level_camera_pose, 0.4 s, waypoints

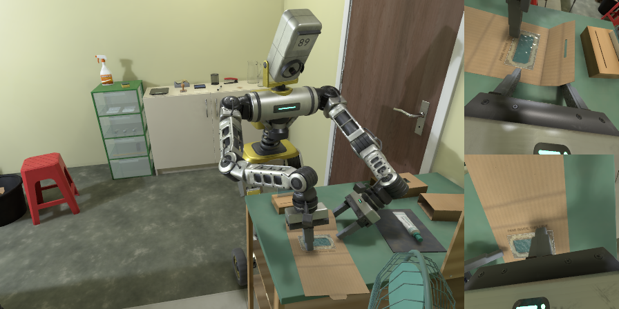R 201 623 655, 11 98 -17, -99 10 -8, 0. L 303 619 735, -74 67 -2, -3 0 100, 80. Base. Camera 638, -2 44 90, 100 4 0
R550656414511598483401510492000 L576655434426567498497500600080 B500500500

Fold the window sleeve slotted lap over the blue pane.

R550659414511598484401510492000 L576655433426567498497500600026
